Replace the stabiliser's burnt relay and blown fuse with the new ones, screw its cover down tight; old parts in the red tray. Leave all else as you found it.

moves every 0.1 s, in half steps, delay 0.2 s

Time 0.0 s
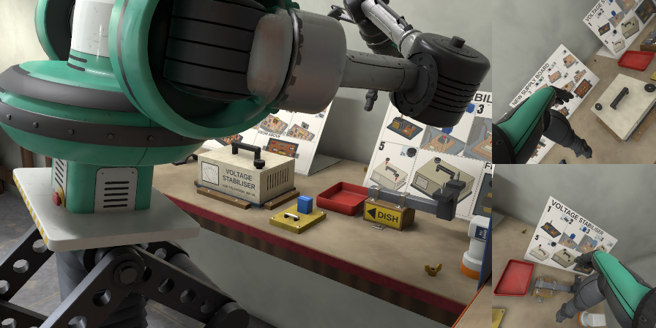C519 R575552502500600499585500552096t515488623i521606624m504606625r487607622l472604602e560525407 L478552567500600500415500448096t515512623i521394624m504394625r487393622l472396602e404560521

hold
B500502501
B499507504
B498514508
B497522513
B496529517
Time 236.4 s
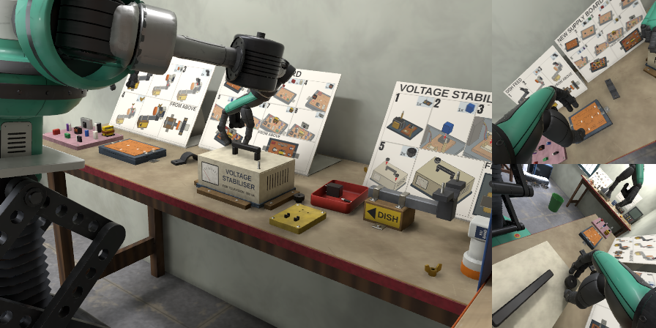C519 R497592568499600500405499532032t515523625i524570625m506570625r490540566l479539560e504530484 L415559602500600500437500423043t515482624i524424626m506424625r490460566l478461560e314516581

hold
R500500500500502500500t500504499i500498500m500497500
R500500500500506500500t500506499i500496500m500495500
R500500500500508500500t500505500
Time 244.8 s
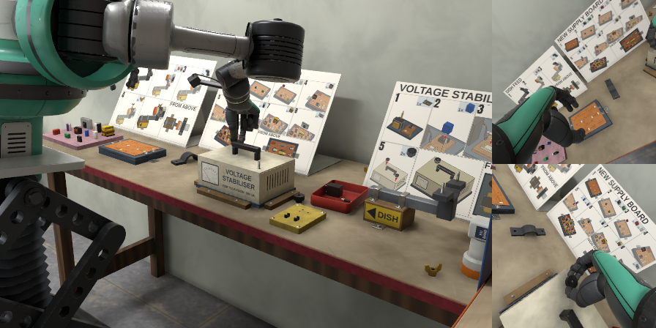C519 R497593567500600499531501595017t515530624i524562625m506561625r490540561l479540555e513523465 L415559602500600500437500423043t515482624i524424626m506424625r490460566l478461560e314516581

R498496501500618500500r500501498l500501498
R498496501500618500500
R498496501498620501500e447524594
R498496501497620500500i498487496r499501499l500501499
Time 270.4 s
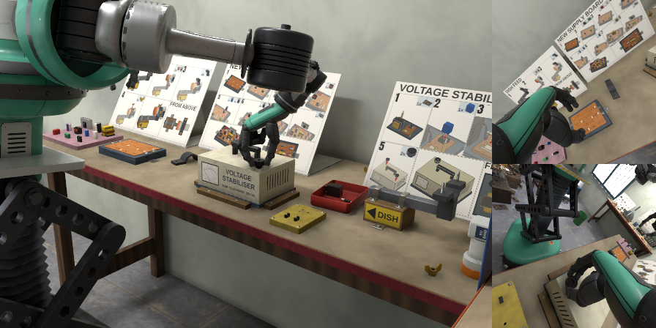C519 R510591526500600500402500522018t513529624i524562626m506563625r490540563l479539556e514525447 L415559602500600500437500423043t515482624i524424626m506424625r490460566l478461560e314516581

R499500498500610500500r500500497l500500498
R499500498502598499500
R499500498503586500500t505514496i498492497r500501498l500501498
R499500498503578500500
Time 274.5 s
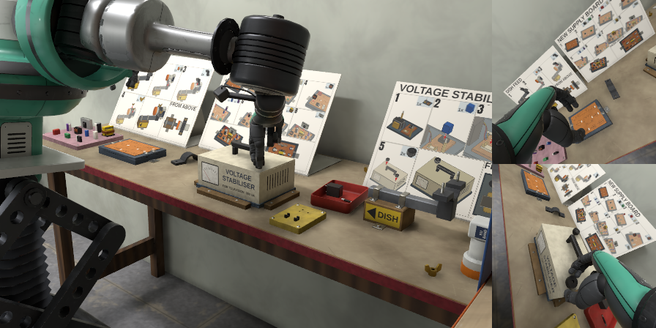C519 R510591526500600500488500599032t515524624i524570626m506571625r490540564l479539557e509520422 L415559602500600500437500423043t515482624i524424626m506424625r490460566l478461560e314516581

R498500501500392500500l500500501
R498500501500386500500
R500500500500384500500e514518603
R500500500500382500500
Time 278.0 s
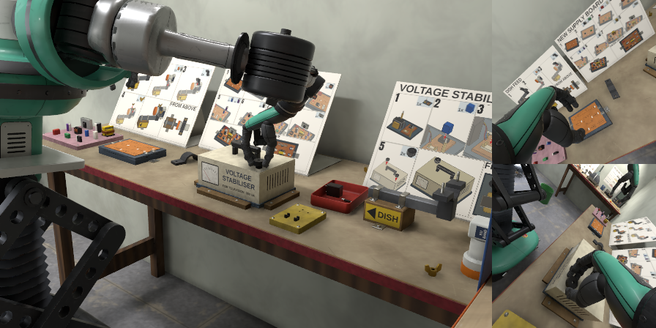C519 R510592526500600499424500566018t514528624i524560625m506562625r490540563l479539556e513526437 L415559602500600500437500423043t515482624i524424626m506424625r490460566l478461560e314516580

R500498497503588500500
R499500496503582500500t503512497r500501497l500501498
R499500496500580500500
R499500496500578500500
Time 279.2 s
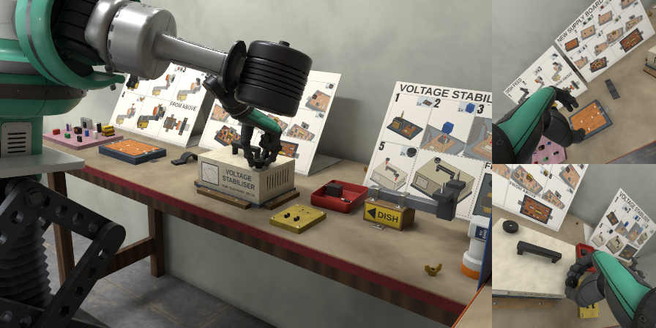C519 R510592526498600501592501540018t515529624i525561626m506562625r490543556l478542551e511529431 L415559602500600500437500423043t515482624i524424626m506424625r490460566l478461560e314516581

R496496498497520500500
hold
Rt500511497m500492497
R499498498500500500500
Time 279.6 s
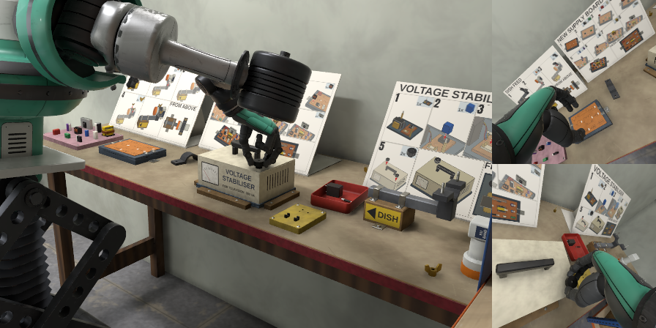C519 R510592526499600501599501512018t516529624i525561626m506562625r490543556l478542551e511534441 L415559602500600500437500423043t515482624i524424626m506424625r490460566l478461560e314516581

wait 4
R499498498500500500500
hold
hold
hold
R497498500499496498500t500507498i499494498m500496498
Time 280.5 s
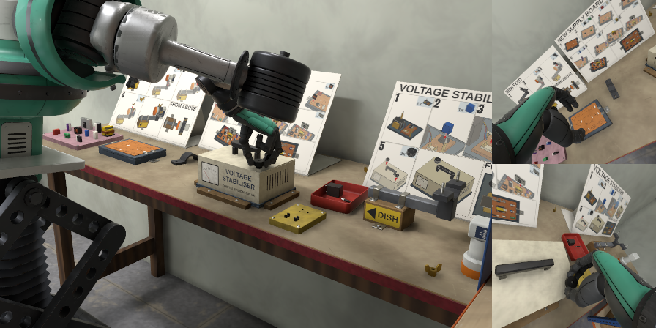C519 R510592526499600501599501511018t515528624i524561626m506562625r490543556l478542551e511534441 L415559602500600500437500423043t515482624i524424626m506424625r490460566l478461560e314516581

R496496498499490498500t500501500i500499500m500499500
R496496498499472498500t500499500i500501500m500501500
R497496500499450498500t500498500i500501500m500501500
R497498500499420498500t500498500i500501500m500502500
R499500498499398498500t500497500i500502500m500503500
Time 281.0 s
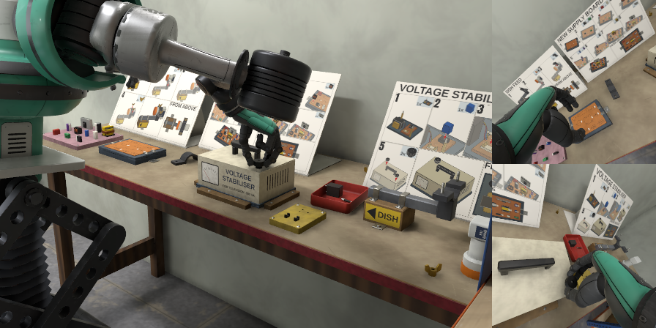C519 R510592526499600501598501519020t516528624i525562626m506563626r490543556l478542551e511533439 L415559602500600500437500423043t515482624i524424626m506424625r490460566l478461560e314516581

R499500498499388498500t500496500i499508499m500507499r500498502l500499502
R499500498500390500500t500498500i499508499r500499504l500499503
R500498500501400502500i499505499m500503500r500498507l501498506
R502498499503412500500i500501500l501499503
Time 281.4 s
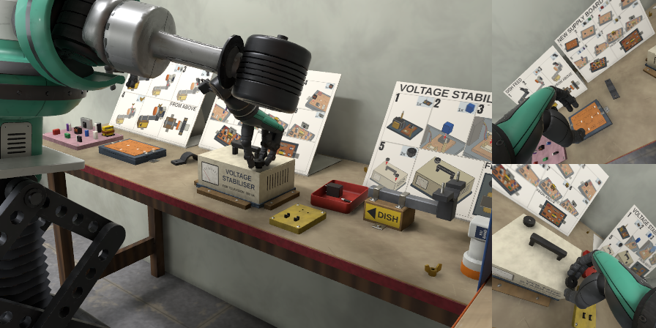C519 R509592525500600499567501575027t515525624i525566626m506567625r490543556l478542551e509526425 L415559602500600500437500423043t515482624i524424626m506424625r490460566l478461560e314516581

R502498499503420500500i500499500r500500504l501498504
R502500499502420499500r500500502l501499503
R501500502500420500500r500500502
R501500502501418502500r500500502l500500502e514506537
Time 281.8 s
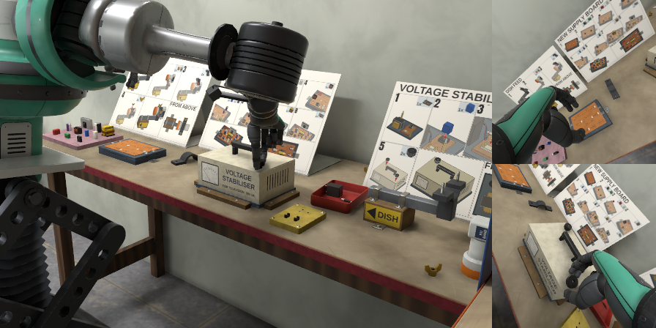C519 R509592525500600499509501600032t515524624i524571625m506570625r490541563l479540556e508522420 L415559602500600500437500423043t515482624i524424626m506424625r490460566l478461560e314516581

R500498500501406502500r500500502
R500498500500392500500r500499501
R498500501500384500500
R498500501500382500500
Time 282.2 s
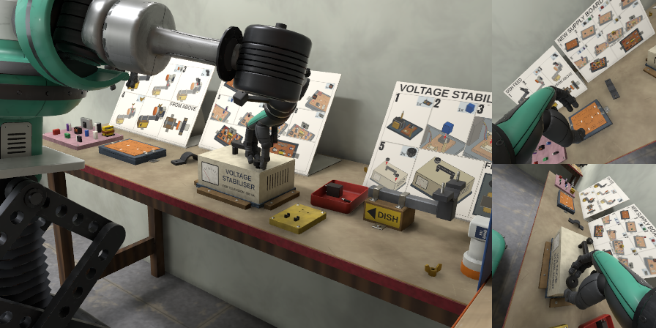C519 R510591525500600500451500587032t515524624i524570625m506570625r490541565l479539559e510524426 L415559602500600500437500423043t515482624i524424626m506424625r490460566l478461560e314516581

R500498500500380500500e511518608
R500498500497380500500
R500498500499382498500
R498500501498386497500
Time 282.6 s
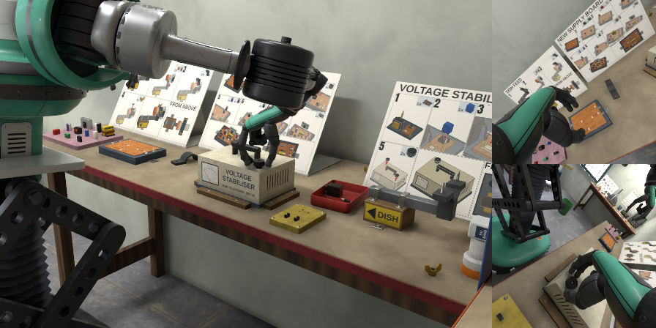C519 R510591526500600501403499524032t515524624i524570625m506570625r490540566l479539559e513529445 L415559602500600500437500423043t515482624i524424626m506424625r490460566l478461560e314516581

R500500500498404497500e491494573
R500500500496426498500
R500500497496458498500
hold
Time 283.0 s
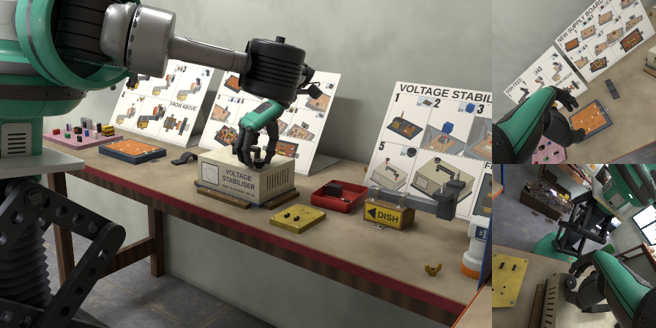C519 R509591526499600502414500449032t515524624i524570625m506570625r490540566l479539559e512530463 L415559602500600500437500423043t515482624i524424626m506424625r490460566l478461560e314516581

R502498499
hold
hold
R500500500500498500500
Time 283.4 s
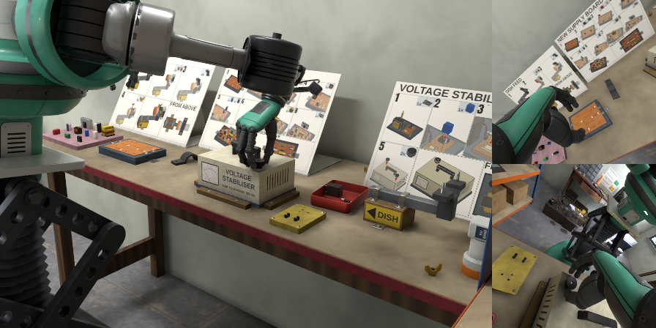C519 R510591526499600500425499434032t515524624i524570625m506570625r490540566l479539559e511529467 L415559602500600500437500423043t515482624i524424626m506424625r490460566l478461560e314516581

R500500500500500500500t500504500i500495500m500495500
R500500500500502500500
R500500500500506500500t499504500i500495500m500495500
R500500500500510500500t499499500i500495500m500495500
R499500498500516500500i500495500m500495500
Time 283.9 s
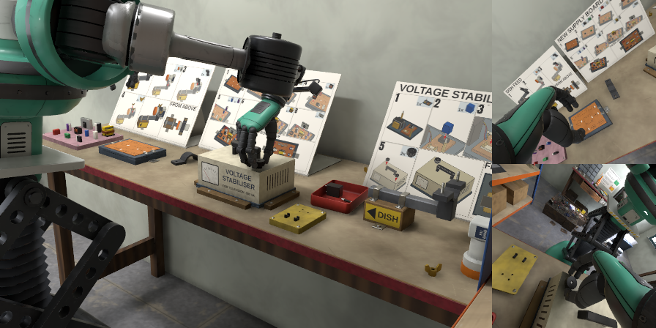C519 R510591526499600500425499434026t516526624i524567625m506566625r490540566l479539559e511529467 L415559602500600500437500423043t515482624i524424626m506424625r490460566l478461560e314516581

R499500498500526500500t500499500i500495500m500495500
R499500498500550500500t500501500i499499500m500499500
R500500500500582500500t501507499i499498499m500497498r500500499e508500443
R502500499500606500500t501513497i499496498m500495497r500500497l500500498
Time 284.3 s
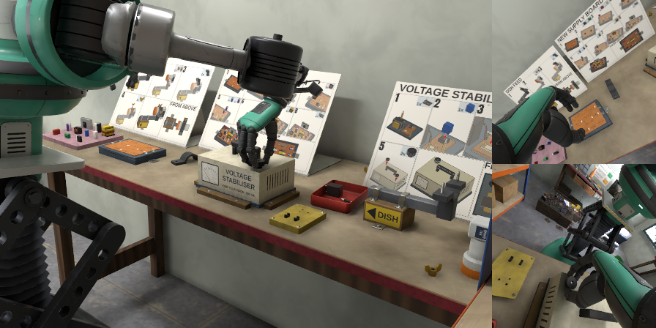C519 R510591526499600500418499443022t515525624i524562626m506562626r490540566l479539559e512530465 L415559602500600500437500423043t515482624i524424626m506424625r490460566l478461560e314516581

R502500499501616502500t502515496i499494498m500493497l501500497
R502500499501618502500r500500497e500486390
R500498497501620502500t503514497i499493498m500492497r500500497l501501497
R500498497500618500500t503513497r500500497
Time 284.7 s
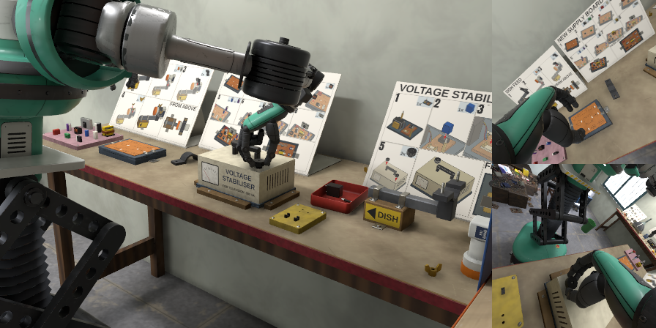C519 R510592526500600500400500507019t514528624i524561625m506562625r490540564l479539558e513530450 L415559602500600500437500423043t515482624i524424626m506424625r490460566l478461560e314516581

R500500497502616499500r500500497l500500498
R500500497502608499500t504513497r500500497l500500498
R499500496503596500500
R499500496501586502500m499491496r500501498l500501498
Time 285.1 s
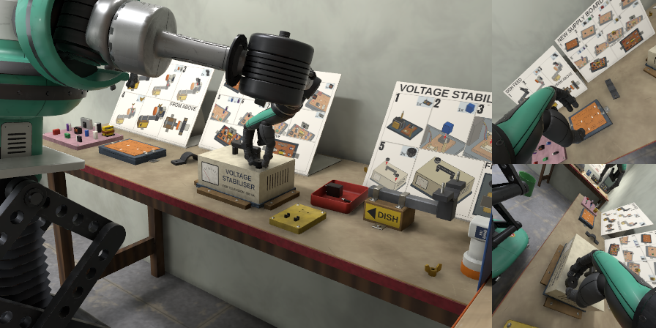C519 R510592526500600499438501578018t513528624i524561625m507562625r490540560l479540555e511526430 L415559602500600500437500423043t515482624i524424626m506424625r490460566l478461560e314516581

R499500496500580500500
R498500497500578500500
R498500497500578500500t504512497r499501499l500501499
R498500497500584500500
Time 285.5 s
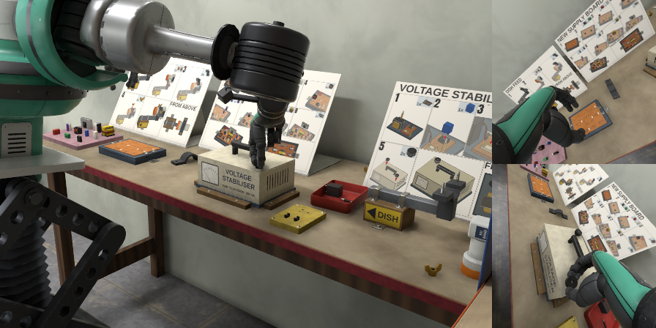C519 R510592526499600500496500600018t514529624i524562625m506562626r490541558l479540552e508522421 L415559602500600500437500423043t515482624i524424626m506424625r490460566l478461560e314516581

R499500498500594500500
R499498498500604500500t503511497r500501499
R497498500499612498500e518540573
R497498500499612498500
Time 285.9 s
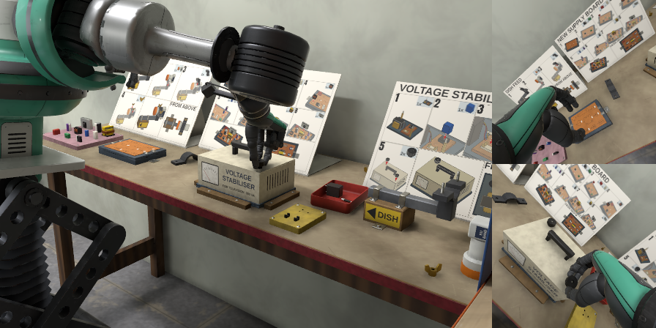C519 R510592526498600500553501585018t515529624i524562625m506562625r490541557l478541552e508524422 L415559602500600500437500423043t515482624i524424626m506424625r490460566l478461560e314516581

R497498500499594498500
R497498500499568498500
R497496500497536500500
R497496500497514500500
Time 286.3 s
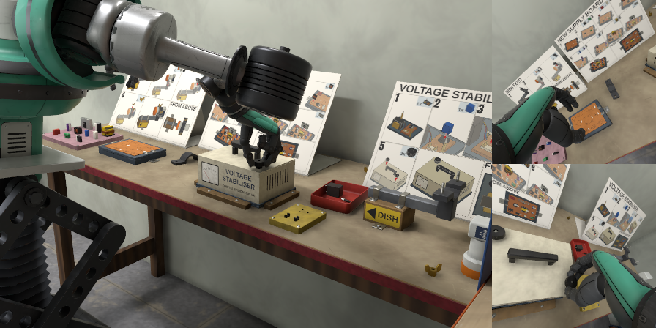C519 R510592526499600501596501527018t515529624i524562625m506562625r490542556l478541551e511533437 L415559602500600500437500423043t515482624i524424626m506424625r490460566l478461560e314516581

hold
hold
R497498500500496500500t501508498i499494498m500494498r500501500
R497498500500490500500t500502500i500498500m500498500r500501500
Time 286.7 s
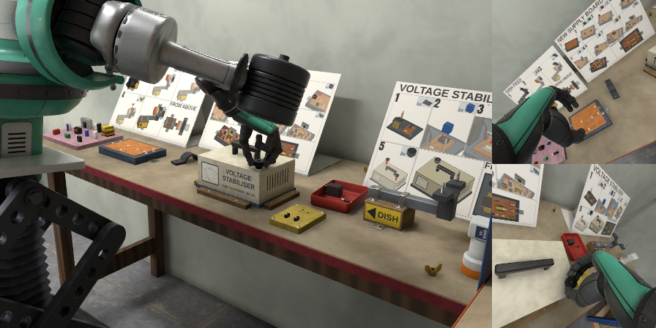C519 R510592526499600501599501511018t516529624i524562625m506562625r490542556l478541551e511535442 L415559602500600500437500423043t515482624i524424626m506424625r490460566l478461560e314516581

R497498500499472498500t500499500i500501500m500501500r500499500
R497498500499450498500t500499500i500501500m500501500r500499500
R500498500500420500500t500498499i500502499m500502499
R500498500500398500500t500498500i500502500
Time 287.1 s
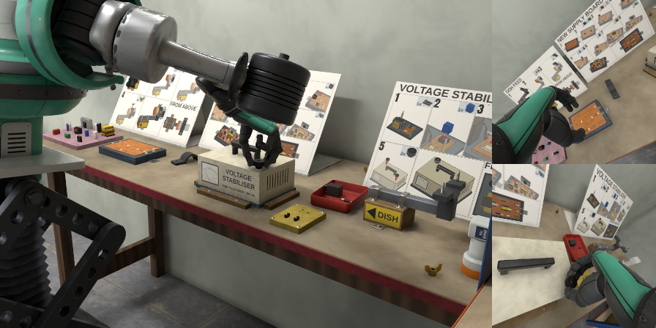C519 R510592526500600500598500520020t515528624i525563626m506563626r490542556l478541551e511534440 L415559602500600500437500423043t515482624i524424626m506424625r490460566l478461560e314516581

R499500498502390499500t500495500i500506500m500506499r500500502l500499501
R498500497500390500500t500497500i499505500r500500504
R500500497500400500500r500499503l501498505
R503498500503412500500r500499506l501499504
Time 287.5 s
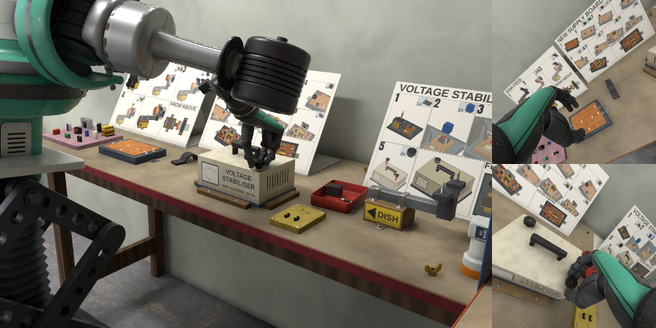C519 R509592526500600499566501575026t515525624i525566626m506566625r490542557l478541552e509527425 L415559602500600500437500423043t515482624i524424626m506424625r490460566l478461560e314516580

R503500500503418500500
R503500500501418502500r500500504l500500502e506494508
R502500499501418502500r500500502l500500502
R503498500501418502500r500500502
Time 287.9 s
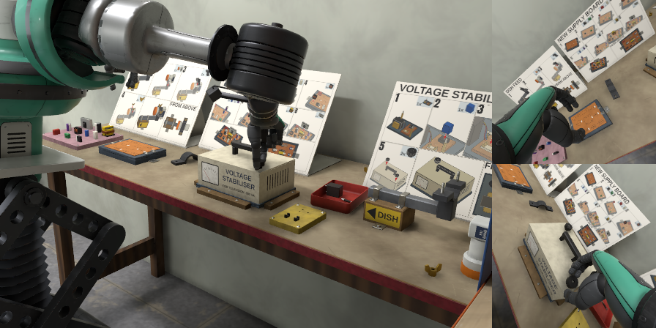C519 R510592525500600499507501600032t515523624i524570625m506570625r490540563l479539556e508523420 L415559602500600500437500423043t515482624i524424626m506424625r490460566l478461560e314516580

R500498500500406500500l500500502
R498498501500392500500
R498498501501382502500e519526592
R498498501500380500500
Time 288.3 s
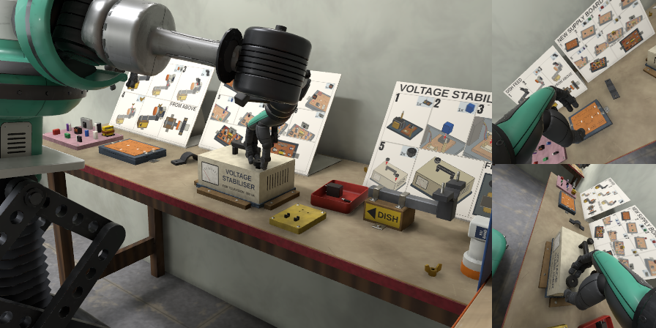C519 R510592525500600500450500586032t515523624i524570625m506570625r490540566l478539558e510525427 L415559602500600500437500423043t515482624i524424626m506424625r490460566l478461560e314516581

R498498501499382498500
R498500501497382500500
R500500500497382500500e497502606
R500498500499386498500
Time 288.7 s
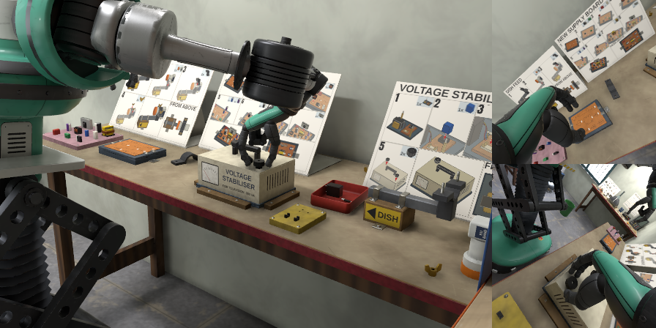C519 R510591526500600501402500522032t515523624i524570625m506570625r490540566l478539559e513530446 L415559602500600500437500423043t515482624i524424626m506424625r490460566l478461560e314516581

R502498499498406497500
R502498499498430497500
R502500499498462497500
hold
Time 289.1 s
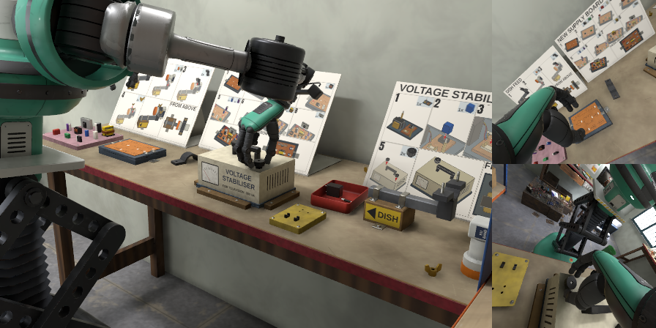C519 R509591526499600502415500448032t515523624i524570625m506570625r490540566l478539559e512530463 L415559602500600500437500423043t515482624i524424626m506424625r490460566l478461560e314516581

R500500500499498498500
hold
Rt500501500i500498500m500498500
R500500500500502500500t500504500i500495500m500496500
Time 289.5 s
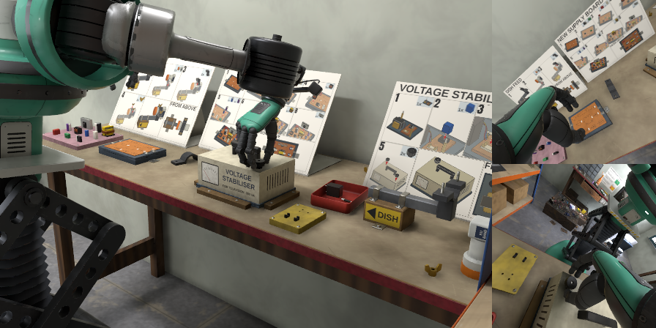C519 R510591526499600501425500434032t515523624i524570625m506570625r490540566l478539559e511530466 L415559602500600500437500423043t515482624i524424626m506424625r490460566l478461560e314516581

R500500500500504500500
R500500497500508500500i500495500m500496500
R500500497500512500500t499503500i500495500m500496500
R500500500500522500500t500498500i500495500m500496500
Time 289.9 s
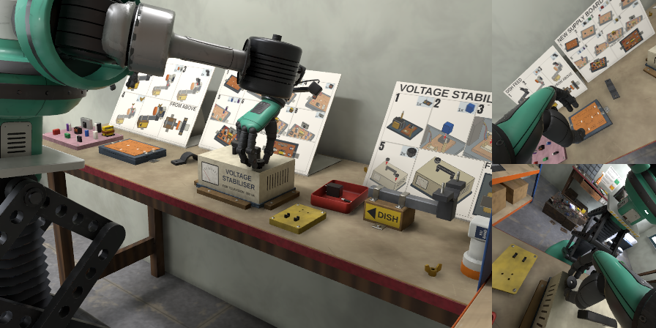C519 R510591526500600501424500435025t516526624i524566625m506567625r490540566l478539559e511530466 L415559602500600500437500423043t515482624i524424626m506424625r490460566l478461560e314516581

R500500500500538500500i500495500m500496500
R499500498500570500500i499500500m500496500e509498457
R500500500500598500500t500501500i499499499m501500500
R502500499501614502500t500507499i499497499m500499499r500500499
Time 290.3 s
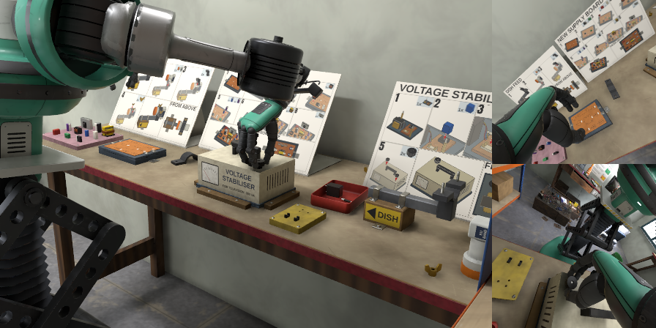C519 R510591526500600500415500448022t515525624i524562626m506563625r490540566l478539559e512530464 L415559602500600500437500423043t515482624i524424626m506424625r490460566l478461560e314516581

R502500499501618502500t501513498i499493498m500496498r500500497l501500497e503492397
R502498499501620502500t501514497i499492498m499494497
R500498500501618502500t502512497m499493497r500500497
R502498499503616500500t502512497i499492498m499492497r500500497l501501498
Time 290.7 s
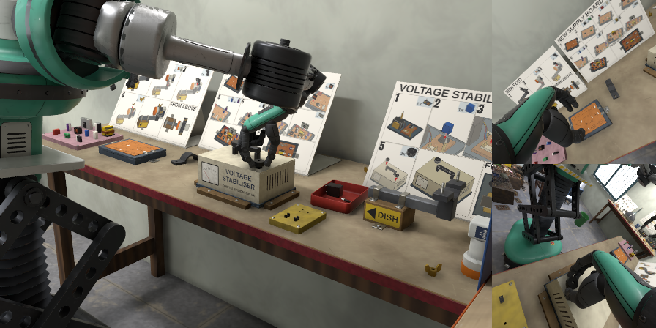C519 R510592526500600500402500519020t514527624i524561625m506563625r490540565l478539559e513530447 L415559602500600500437500423043t515482624i524424626m506424625r490460566l478461560e314516581

R502500499503614500500l501501498
R502500499502602499500i498491497r500500497l500500498
R502500499500588500500i498491497m500492497r500500497l500500498
R503500498500580500500
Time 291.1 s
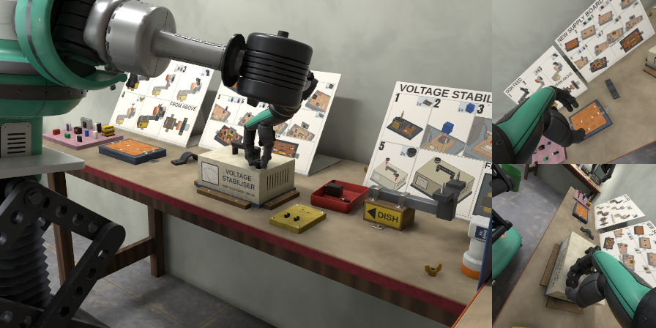C519 R510592526500600499447500585018t514529624i524561626m506563625r490540561l479540555e510525428 L415559602500600500437500423043t515482624i524424626m506424625r490460566l478461560e314516581

R502500496502580499500r500501497l500501498
R502500496502580499500
R502500496500580500500
R500500497500590500500t502511497r499501499l500501499
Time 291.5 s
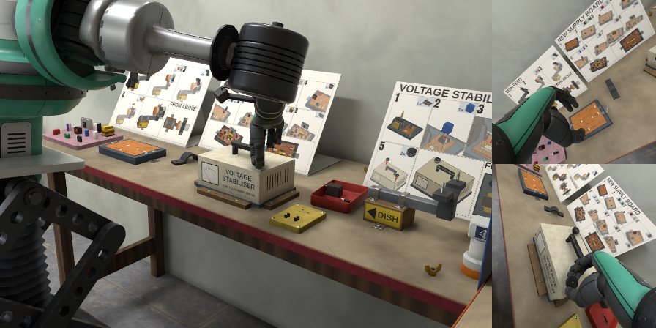C519 R509592526499600500504501600018t515529624i524561626m506563625r491540558l479540553e508523421 L415559602500600500437500423043t515482624i524424626m506424625r490460566l478461560e314516581

R500498497499602498500e512524538
R500498497499610498500
R500498497499614498500i498490496r500502499
R500498497499602498500
